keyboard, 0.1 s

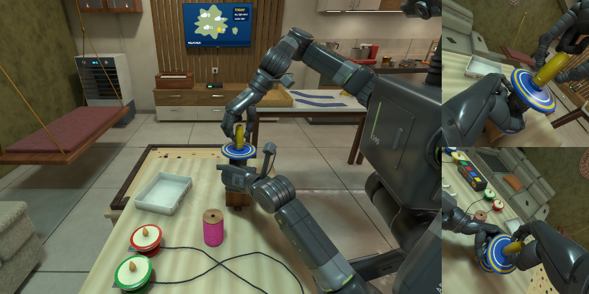R 56 290 614, 1 100 0, -95 1 -30, 26, tips 14 27 124, 24 68 125, 5 68 124, -10 42 56, -22 42 51. L 53 400 608, 16 37 91, 98 0 -18, 28, tips 16 -17 108, 16 -76 108, 6 -45 63, -10 -43 56, -22 -42 51. Base. Camera 537, 0 47 88, 100 0 0

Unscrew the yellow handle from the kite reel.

R> e11 z3 L> x15
